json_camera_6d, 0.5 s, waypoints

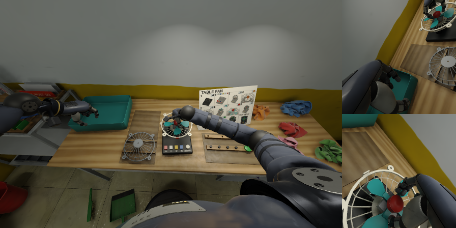R 37 50 742, 2 65 76, -30 -72 62, 52, tips 14 13 124, 24 80 126, 7 81 125, -9 40 65, -22 39 59. L -392 29 556, -7 60 80, -58 63 -52, 26, tips 15 -19 124, 15 -76 125, 6 -44 74, -10 -40 66, -21 -39 60. Camera 751, 0 -64 -77
{"right": {"position": [0.037, 0.050, 0.742], "rotation": [-0.954, 0.243, -0.177, -0.300, -0.724, 0.621], "gripper": 0.052, "thumb": [0.014, 0.013, 0.124], "index": [0.024, 0.080, 0.126], "middle": [0.007, 0.081, 0.125], "ring": [-0.009, 0.040, 0.065], "little": [-0.022, 0.039, 0.059]}, "left": {"position": [-0.392, 0.029, 0.556], "rotation": [0.813, 0.497, -0.302, -0.578, 0.630, -0.519], "gripper": 0.026, "thumb": [0.015, -0.019, 0.124], "index": [0.015, -0.076, 0.125], "middle": [0.006, -0.044, 0.074], "ring": [-0.010, -0.040, 0.066], "little": [-0.021, -0.039, 0.060]}}

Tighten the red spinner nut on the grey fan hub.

{"right": {"position": [0.038, 0.051, 0.743], "rotation": [-0.606, 0.622, -0.496, -0.795, -0.460, 0.396], "gripper": 0.053, "thumb": [0.014, 0.013, 0.124], "index": [0.025, 0.080, 0.126], "middle": [0.007, 0.081, 0.125], "ring": [-0.009, 0.040, 0.065], "little": [-0.022, 0.039, 0.059]}, "left": {"position": [-0.391, 0.028, 0.556], "rotation": [0.814, 0.497, -0.301, -0.577, 0.630, -0.520], "gripper": 0.026, "thumb": [0.015, -0.019, 0.124], "index": [0.015, -0.076, 0.125], "middle": [0.006, -0.044, 0.074], "ring": [-0.010, -0.041, 0.066], "little": [-0.021, -0.039, 0.060]}}
